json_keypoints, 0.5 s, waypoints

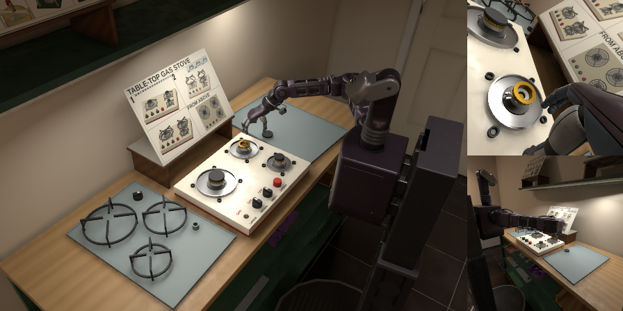R 518 -301 914, 1 0 -100, 84 55 1, 59, tips 12 3 105, 20 75 105, 5 75 105, -8 34 55, -18 32 50. Base. Camera -11 914 1873, 35 -69 -64, -89 -46 0
{"arm": {"points": [516.9, -301.1, 1034.2, 484.7, -322.9, 914.0, 550.9, -279.4, 914.4], "thumb": [12.3, 3.1, 104.8], "index": [19.7, 74.7, 105.4], "middle": [5.3, 75.0, 105.0], "ring": [-8.0, 34.2, 55.0], "little": [-18.0, 32.4, 49.7]}, "base": [0.0, 0.0, 0.000]}

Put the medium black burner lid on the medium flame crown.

{"arm": {"points": [508.9, -422.2, 976.4, 475.8, -442.3, 856.2, 544.1, -402.4, 856.7], "thumb": [12.5, 3.1, 104.9], "index": [19.7, 74.9, 105.3], "middle": [5.2, 74.8, 104.7], "ring": [-8.0, 34.1, 54.6], "little": [-17.8, 32.4, 49.8]}, "base": [0.0, -0.1, 0.000]}
